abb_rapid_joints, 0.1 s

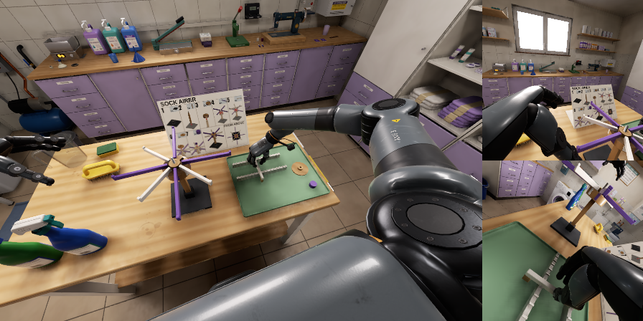R joints 62 62 -87 76 135 -49 -86, 557 -271 75, 0 -1 -100, 7 100 -1, 16, tips 17 31 123, 25 63 125, 6 63 125, -13 40 66. L joints -6 72 17 114 107 -52 18, 538 333 378, 7 -69 -72, -99 7 -16, 96, tips 17 13 122, 29 -106 123, 6 -107 125, -18 -107 121. Torso joints 848. Base. Head -20 52. Camera 121 -26 717, 58 -21 -78, -34 -94 0
T_ROB_R: MoveAbsJ [62.0,62.5,-87.5,75.7,134.6,-48.9,-86.4], vmax, fine, tool0;
T_ROB_R: g_MoveTo 15.8;
T_ROB_R: Set_thumb [17.1,30.8,123.4];
T_ROB_R: Set_index [25.0,63.1,125.0];
T_ROB_R: Set_middle [5.6,63.0,124.8];
T_ROB_R: Set_ring [-13.1,40.0,66.2];
T_ROB_L: MoveAbsJ [-6.4,72.3,17.0,113.6,107.3,-51.7,17.9], vmax, fine, tool0;
T_ROB_L: g_MoveTo 96.0;
T_ROB_L: Set_thumb [16.9,12.6,122.0];
T_ROB_L: Set_index [29.1,-106.0,123.5];
T_ROB_L: Set_middle [5.6,-106.9,124.6];
T_ROB_L: Set_ring [-18.0,-107.0,121.0];
Set_torso [848.3];
Set_base [0.0,0.0,0.0];
Set_head [-20.0,51.6];

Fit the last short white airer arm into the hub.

T_ROB_R: MoveAbsJ [60.8,61.5,-86.5,73.8,135.1,-49.4,-87.9], vmax, fine, tool0;
T_ROB_R: g_MoveTo 16.0;
T_ROB_R: Set_thumb [16.6,30.9,123.4];
T_ROB_R: Set_index [24.6,62.9,125.1];
T_ROB_R: Set_middle [5.6,63.1,124.7];
T_ROB_R: Set_ring [-13.2,39.9,65.9];
T_ROB_L: MoveAbsJ [-6.4,72.4,17.0,113.6,107.3,-51.6,17.9], vmax, fine, tool0;
Set_base [0.2,0.0,0.0];
